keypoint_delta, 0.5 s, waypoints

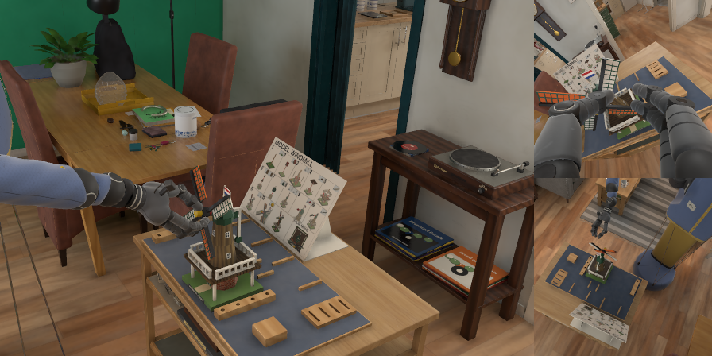R -150 777 1351, 72 50 48, 22 49 -84, 28, tips 0 -26 176, 15 25 178, -15 25 178. Base. Camera 1126, 2 44 90, 100 -4 0

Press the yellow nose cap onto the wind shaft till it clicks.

R508492494495513497497502503t500501500i500500500m500501500 B500500500
